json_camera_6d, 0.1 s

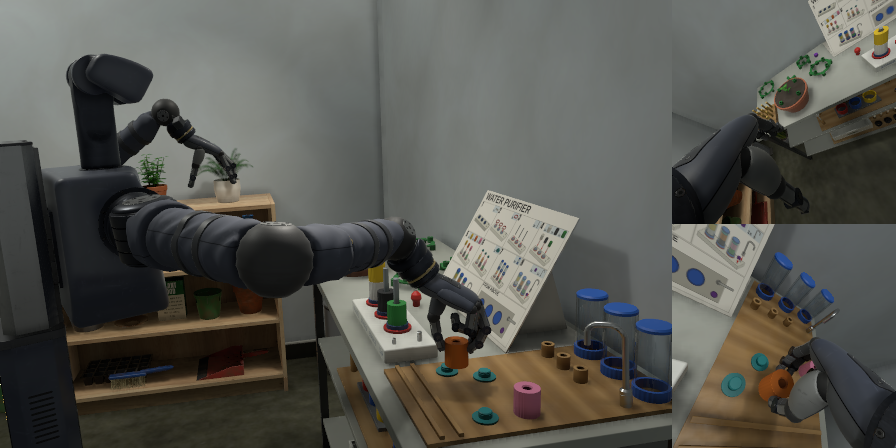R 212 208 1017, 5 98 20, 99 -3 -10, 33, tips 15 20 124, 24 68 126, 6 67 125, -10 40 61, -21 40 55. L -344 -118 1627, 5 98 20, -93 12 -36, 96, tips 15 12 123, 21 -106 124, 4 -106 125, -13 -107 122, -28 -104 102. Base. Camera 502, -5 -98 -20
{"right": {"position": [0.212, 0.208, 1.017], "rotation": [0.089, -0.203, 0.975, 0.995, -0.034, -0.098], "gripper": 0.033, "thumb": [0.015, 0.020, 0.124], "index": [0.024, 0.068, 0.126], "middle": [0.006, 0.067, 0.125], "ring": [-0.010, 0.040, 0.061], "little": [-0.021, 0.040, 0.055]}, "left": {"position": [-0.344, -0.118, 1.627], "rotation": [0.375, 0.168, -0.912, -0.926, 0.121, -0.359], "gripper": 0.096, "thumb": [0.015, 0.012, 0.123], "index": [0.021, -0.106, 0.124], "middle": [0.004, -0.106, 0.125], "ring": [-0.013, -0.107, 0.122], "little": [-0.028, -0.104, 0.102]}, "base": [0.000, 0.000, 0.000]}

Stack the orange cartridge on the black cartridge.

{"right": {"position": [0.206, 0.175, 1.026], "rotation": [0.089, -0.203, 0.975, 0.995, -0.033, -0.097], "gripper": 0.018, "thumb": [0.016, 0.030, 0.122], "index": [0.023, 0.062, 0.124], "middle": [0.006, 0.062, 0.123], "ring": [-0.010, 0.040, 0.058], "little": [-0.021, 0.040, 0.053]}, "left": {"position": [-0.344, -0.118, 1.628], "rotation": [0.375, 0.168, -0.912, -0.926, 0.121, -0.359], "gripper": 0.096, "thumb": [0.015, 0.012, 0.123], "index": [0.021, -0.106, 0.124], "middle": [0.004, -0.106, 0.125], "ring": [-0.013, -0.107, 0.122], "little": [-0.028, -0.104, 0.102]}, "base": [0.000, 0.000, 0.001]}
